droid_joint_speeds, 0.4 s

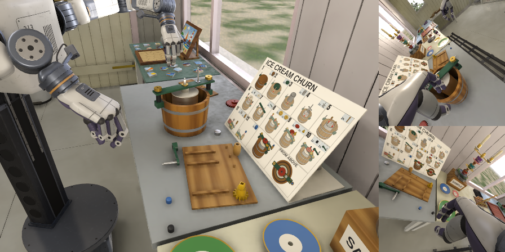R joints 93 82 -86 128 68 -69 48, 473 -326 1013, 0 0 -100, 100 4 0, 16, tips 15 31 124, 23 62 125, 6 62 125, -10 40 66, -22 39 59. L joints 101 70 -98 112 110 -57 -25, 488 239 1012, 0 0 -100, -46 89 0, 35, tips 15 -22 125, 24 -72 126, 6 -72 125, -10 -40 66, -21 -39 60. Torso joints 673. Base. Camera 723 -758 1341, -13 84 -53, 99 15 0

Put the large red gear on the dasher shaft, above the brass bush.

[0.00, 0.00, 0.00, 0.00, 0.00, 0.00, 0.00, 0.83, 0.000, 0.000, 0.000, 0.000, 0.000, 0.000, 0.000, 0.000, 0.000, 0.000, 0.000, 0.000, 0.000, 0.000, 0.000, -0.13, -0.17, -0.02, -0.44, -0.19, 0.16, 0.23, 0.60, 0.000, 0.003, 0.000, 0.000, -0.002, 0.000, 0.000, -0.002, 0.000, 0.000, 0.000, 0.000, 0.000, 0.000, 0.000, 0.000, 0.000, 0.000, 0.000]
